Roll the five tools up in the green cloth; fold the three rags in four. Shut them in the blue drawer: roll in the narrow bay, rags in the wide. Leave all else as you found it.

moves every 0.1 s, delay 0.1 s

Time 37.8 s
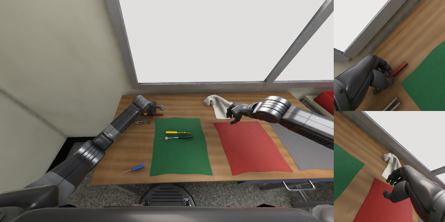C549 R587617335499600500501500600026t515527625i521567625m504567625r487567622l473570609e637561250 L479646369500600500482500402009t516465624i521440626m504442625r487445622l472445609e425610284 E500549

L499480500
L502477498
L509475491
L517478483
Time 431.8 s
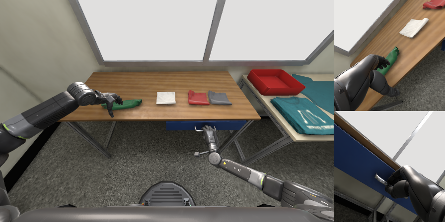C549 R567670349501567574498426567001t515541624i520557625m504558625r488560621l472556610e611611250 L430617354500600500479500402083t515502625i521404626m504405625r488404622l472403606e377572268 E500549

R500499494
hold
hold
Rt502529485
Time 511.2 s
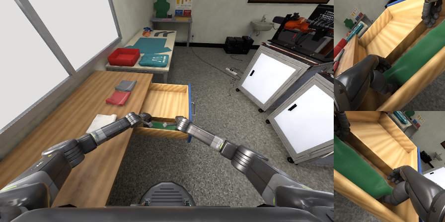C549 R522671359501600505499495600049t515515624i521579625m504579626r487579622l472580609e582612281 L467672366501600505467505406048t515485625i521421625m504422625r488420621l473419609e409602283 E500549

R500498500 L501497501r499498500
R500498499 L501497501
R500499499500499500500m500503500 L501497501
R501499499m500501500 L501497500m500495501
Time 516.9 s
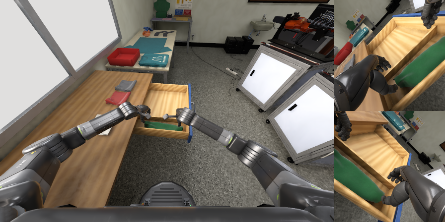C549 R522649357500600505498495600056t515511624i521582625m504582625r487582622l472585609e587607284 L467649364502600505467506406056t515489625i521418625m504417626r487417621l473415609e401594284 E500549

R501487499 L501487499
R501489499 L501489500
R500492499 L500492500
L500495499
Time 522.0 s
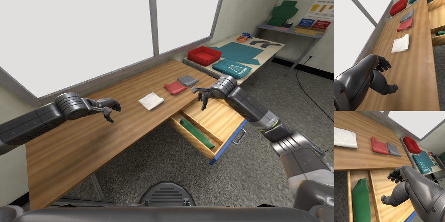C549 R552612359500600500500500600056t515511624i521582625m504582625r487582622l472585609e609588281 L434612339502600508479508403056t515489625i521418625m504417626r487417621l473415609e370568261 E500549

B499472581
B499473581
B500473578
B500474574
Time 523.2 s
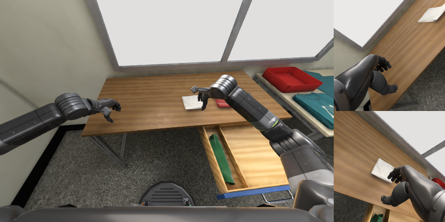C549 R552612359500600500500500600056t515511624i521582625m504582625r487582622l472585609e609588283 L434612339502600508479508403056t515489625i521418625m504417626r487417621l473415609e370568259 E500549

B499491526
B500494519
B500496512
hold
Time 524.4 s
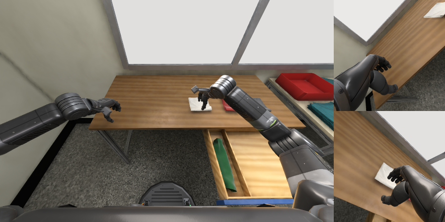C549 R554615362500600499500501600055t515512624i521582625m504581625r487582622l472584609e608589285 L434612339502600508479508403056t515489625i521418625m504417626r487417621l473415609e371568257 E500549

R511519519498500500500
R512520521498500500500
R512521521498500500500
R511521521498500500500
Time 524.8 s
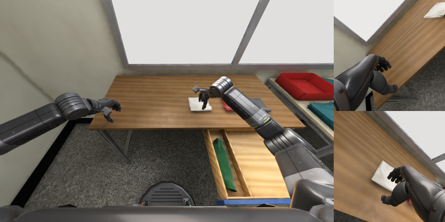C549 R558624371500600495500505600054t515512624i521582625m504581625r487582622l472584609e605590286 L434612339502600508479508403056t515489625i521418625m504417626r487417621l473415609e371568257 E500549

R511521520498500500500
R510523517498500500500
R508526513
R504524507500500500500
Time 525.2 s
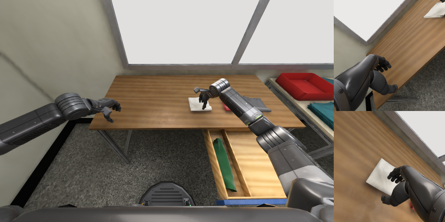C549 R563635380500600491500509600054t515512624i521582625m504581625r487582622l472584609e599591290 L434612339502600508479508403056t515489625i521418625m504417626r487417621l473415609e371568257 E500549

R502521501
R501516499
R501511499
R501505499
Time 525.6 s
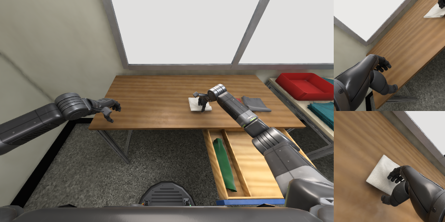C549 R563642380500600491500509600054t515512624i521582625m504581625r487582622l472584609e598593289 L434612339502600508479508403056t515489625i521418625m504417626r487417621l473415609e371568257 E500549

hold
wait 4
R501500499
R500501499
R500501499
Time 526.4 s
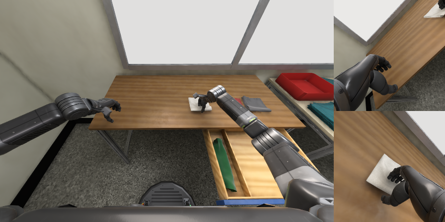C549 R563644380500600491500509600054t515512624i521582625m504581625r487582622l472584609e598594289 L434612339502600508479508403056t515489625i521418625m504417626r487417621l473415609e371568257 E500549

hold
R501500499
R501501499
hold
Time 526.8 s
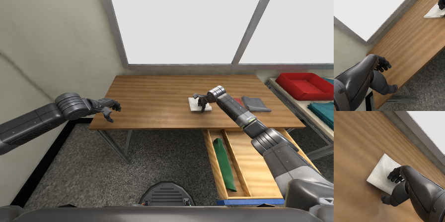C549 R563644380500600491500509600054t515512624i521582625m504581625r487582622l472584609e598594289 L434612339502600508479508403056t515489625i521418625m504417626r487417621l473415609e371568257 E500549

R500500498
hold
hold
hold
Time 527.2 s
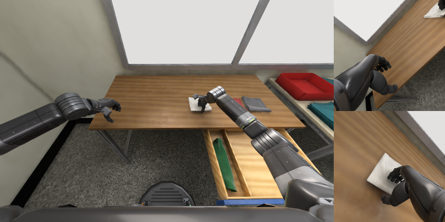C549 R563645380500600492500508600054t515512624i521582625m504581625r487582622l472584609e598594289 L434612339502600508479508403056t515489625i521418625m504417626r487417621l473415609e371568257 E500549

R501500499
hold
R501500498
R501500495
R502501491m500500501
R502501488i499499500
R503501485
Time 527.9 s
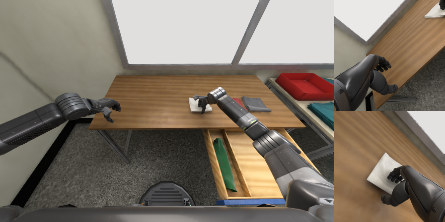C549 R564645378500600492500508600055t515512624i521582625m504582625r487582622l472584609e600595287 L434612339502600508479508403056t515489625i521418625m504417626r487417621l473415609e371568257 E500549

R503501482
R504501479
R503501479500499500500
R503501479i501500500m500499500
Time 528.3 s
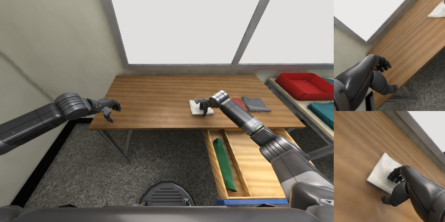C549 R565645370500600493499507600055t515512624i520581625m504582626r487582622l472584609e605596281 L434612339502600508479508403056t515489625i521418625m504417626r487417621l473415609e371568257 E500549

R503501479
R503501479
R504501479m500499500
R504501479
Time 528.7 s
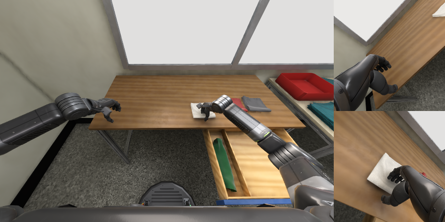C549 R566645363500600493499507600055t515512624i521581625m504582625r487582622l472584609e609597277 L434612339502600508479508403056t515489625i521418625m504417626r487417621l473415609e371568257 E500549

R503501479m500498500
R504501480500500500500
R505501480
R507501481m499499500
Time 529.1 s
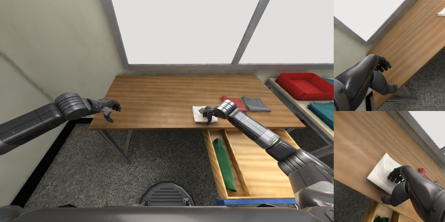C549 R567645355500600494499506600054t515512624i521581625m504581625r487582622l472584609e614597270 L434612339502600508479508403056t515489625i521418625m504417626r487417621l473415609e371568257 E500549

R510501482
R512501483
R513501484
R514501485
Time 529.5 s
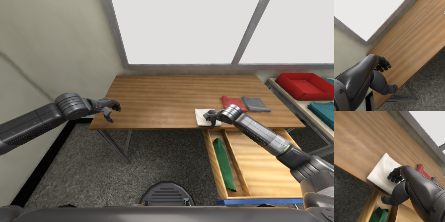C549 R571645348500600494499506600054t515512624i521581625m504581625r487582622l472584609e619595264 L434612339502600508479508403056t515489625i521418625m504417626r487417621l473415609e371568257 E500549

R515501487
R517501489i499500500m500501500
R518501492
R520501494
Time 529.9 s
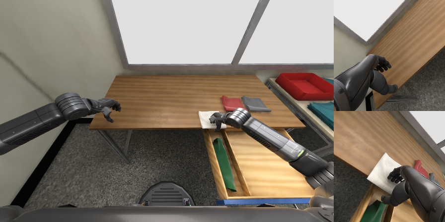C549 R578645343500600493499507600054t515512624i521581625m504581625r487582622l472584609e624592258 L434612339502600508479508403056t515489625i521418625m504417626r487417621l473415609e371568257 E500549

R520501494
R520501494
R520501495i500501500
R520501497m501500500
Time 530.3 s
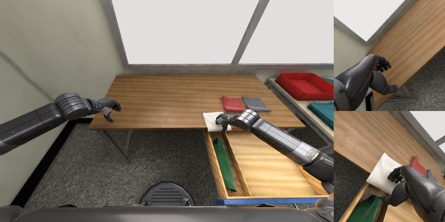C549 R585645341500600493499507600054t515512624i520581625m504582625r487582622l472584609e628587254 L434612339502600508479508403056t515489625i521418625m504417626r487417621l473415609e371568257 E500549

R520502498
R521502499i501500500
R521501499
R521501499500500500500i500500501
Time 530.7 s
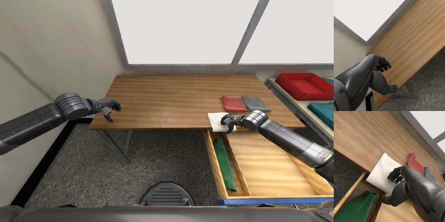C549 R595645340500600493499507600054t515512624i521581625m505581625r487582622l472584609e632582250 L434612339502600508479508403056t515489625i521418625m504417626r487417621l473415609e371568257 E500549

R521502499m499500501
R521502500
R521502499
R521502499
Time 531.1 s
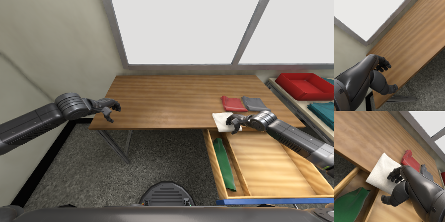C549 R602645340500600494499506600054t515512624i521581626m504581626r487582622l472584609e633579248 L434612339502600508479508403056t515489625i521418625m504417626r487417621l473415609e371568257 E500549

R521502499
R521502499i500501499
R521502499
R521502499
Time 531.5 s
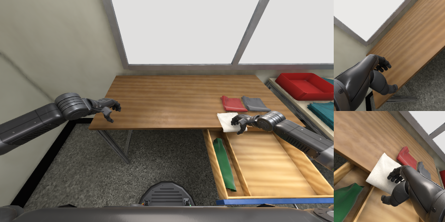C549 R610645340500600494499506600054t515512624i521581625m504581626r487582622l472584609e635576247 L434612339502600508479508403056t515489625i521418625m504417626r487417621l473415609e371568257 E500549

R520501499500500500500
R521501499i499501500
R520501499
R520501499m500501500
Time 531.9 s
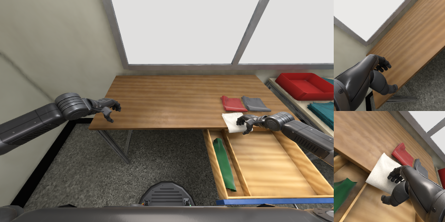C549 R619645339500600494499506600054t515512624i521582625m504581625r487582622l472584609e636573245 L434612339502600508479508403056t515489625i521418625m504417626r487417621l473415609e370568257 E500549

R520502499500501500500i501500500
R520502499501501500500
R518501499502500500500
R513502498504500500500
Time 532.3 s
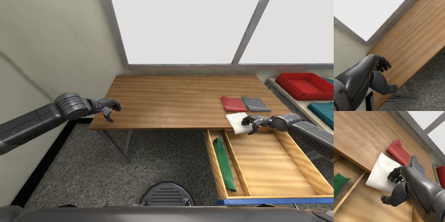C549 R627645339500600496499504600054t515512624i521581625m504581625r487582622l472584609e637571244 L434612339502600508479508403056t515489625i521418625m504417626r487417621l473415609e371568257 E500549

R507503497509500500500
R502504497512500500500
R500504497513500500500
R500503497513500500500
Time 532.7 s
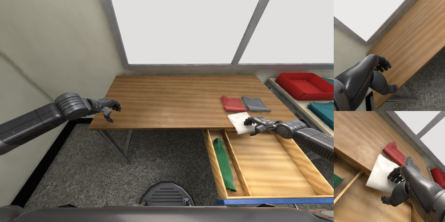C549 R629647339500600510499490600054t515512624i521581625m504582625r487582622l472584609e638568241 L434612339502600508479508403056t515489625i521418625m504417626r487417621l473415609e370568257 E500549

R499503497513500500500
R498503498513500500500m499500500
R497504498513500501500
R499505498513500501500
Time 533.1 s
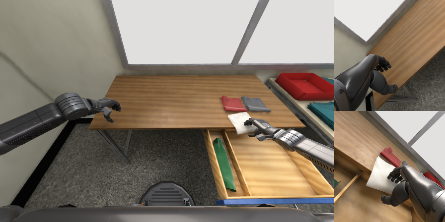C549 R629648338499595531499469595055t515512624i521581625m503582625r487582622l472584609e637572233 L434612339502600508479508403056t515489625i521418625m504417626r487417621l473415609e370568257 E500549

R500506497514500500500m501500500
R500506498514500499500
R500506498513500499500m501499500
R500507499513500500500
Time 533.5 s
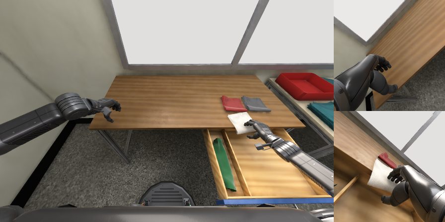C549 R629650338500587549499451587055t515512624i522582625m504582625r487582622l472584609e630588223 L434612339502600508479508403056t515489625i521418625m504417626r487417621l473415609e370568257 E500549

R500507500513500500500
R499507500513500500500i499499500
R499507500513501500500m500498500
R499506501513501500500
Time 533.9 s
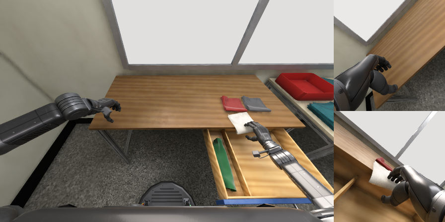C549 R629652338500577563499437577056t515512624i521582625m504583625r487582622l472584609e623598220 L434612339502600508479508403056t515489625i521418625m504417626r487417621l473415609e370568257 E500549

R500505501512500500500m500497500
R500504501513500500500i500498501
R500504502513500501500m499496500
R499504503512500500500i500498500
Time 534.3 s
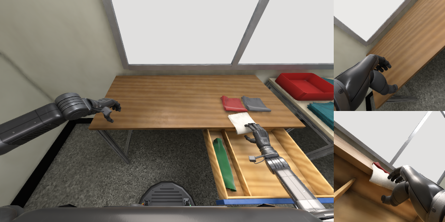C549 R629653339500562579500421562055t515512624i521582626m504582626r487582622l472584609e613610220 L434612339502600508479508403056t515489625i521418625m504417626r487417621l473415609e370568257 E500549

R499504503510500500500i500498500
R499504502508500500500m500498499
R499505502506500500500
R499503502504500500500
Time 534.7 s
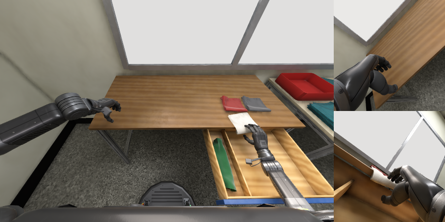C549 R629654339500552585499415552055t515512624i521582626m503582625r487582622l472584609e609614222 L434612339502600508479508403056t515489625i521418625m504417626r487417621l473415609e371568257 E500549

R499502502
hold
Ri500497499
hold
Rm501496499
Rm501496500
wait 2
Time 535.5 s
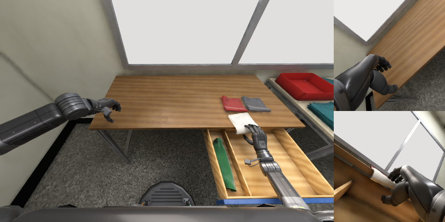C549 R629654339500549587499413549054t515512624i521581625m504581625r487582622l472584609e608615224 L434612339502600508479508403056t515489625i521418625m504417626r487417621l473415609e371568257 E500549

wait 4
R499497504t500505500i500494500m500494500r500495500l500494500
R498493507498500501500i500495500m500495500
R499492509t500505500i500495500m500495500r500495500l500494500
R500494509t500504500i500496500m500495500r500495500l500494500
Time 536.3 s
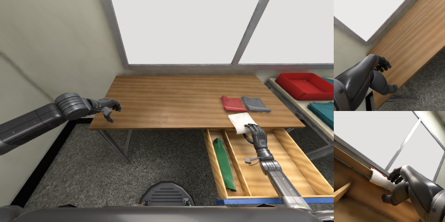C549 R629653341500551586500414551046t515516624i521577625m504577625r487578622l472579609e608615223 L434612339502600508479508403056t515489625i521418625m504417626r487417621l473415609e370568257 E500549

R500495509t500504500i500496500m500495500r500495500l500494500
R500496507i500496500m500495500r500495500l500494500
R500496504t500504500i500496500m500495500r500495500l500494500
R500496501t500504500i500496500m500495500r500495500l501495500
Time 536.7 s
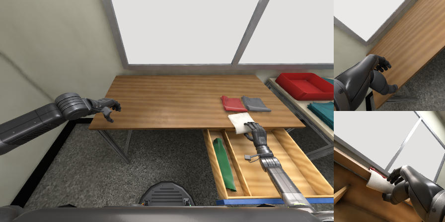C549 R629651343499551586500414551035t515520624i521572625m504570625r487571622l472570609e609614225 L434612339502600508479508403056t515489625i521418625m504417626r487417621l473415609e370568257 E500549

R500496499t500504500i500496500m500495500r500495500l501495500
R500497498t500504500i500496500m500495500r500495500l500495500
R500497498t500504500i500496500m500495500r500495500l500495500
R500497499t500504500i500496500m500495500r500495500l500495500
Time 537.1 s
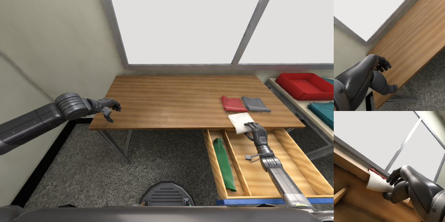C549 R629650343499551586500414551025t516525624i521566625m504564625r487565622l472564609e609614224 L434612339502600508479508403056t515489625i521418625m504417626r487417621l473415609e370568257 E500549

R499496499t499504500i500496500m500495500r500495500l500495500
R499496499t499504500i500496500m500495500r500495500l500495500
R500496498t500505500i500496500m500495500r500495500l500495500
R500496498t500505500i500496500m500495500r500495500l500495500
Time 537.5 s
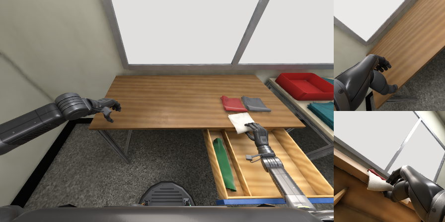C549 R629649342499551586500414551016t515529624i521562625m504559626r487560622l472558609e610613223 L434612339502600508479508403056t515489625i521418625m504417626r487417621l473415609e370568257 E500549

R500496498t500505500i500496500m500494499r500494500l500495500
R500497499t500505500i500496500m500494499r500494500l500495500
R500498500t500505500i500496500m500494499r500494500l500495500
R500498500t500506500i500495500m500494500r500494500
